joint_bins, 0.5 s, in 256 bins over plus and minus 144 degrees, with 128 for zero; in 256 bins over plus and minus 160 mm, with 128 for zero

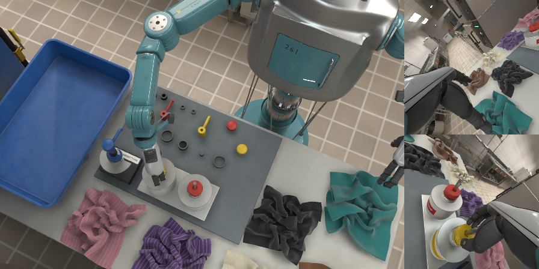R joints 81 40 -79 61 89 -56 -20, 620 -275 1061, -4 -7 -100, 79 60 -7, 34, tips 15 23 124, 24 72 125, 7 72 125. L joints 85 80 -54 134 79 -89 52, 380 318 1244, 0 0 -100, -100 0 0, 96, tips 15 12 123, 21 -106 124, 4 -106 125. Torso joints 423. Base. Camera 868 -6 2198, -34 -16 -93, -43 90 0

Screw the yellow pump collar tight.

129 125 126 138 98 114 192 46 128 133 128 128 126 128 128 127 128 128 128 128 128 128 128 128 255 128 128 128 128 128 128 128 128 128 128 128 128 128
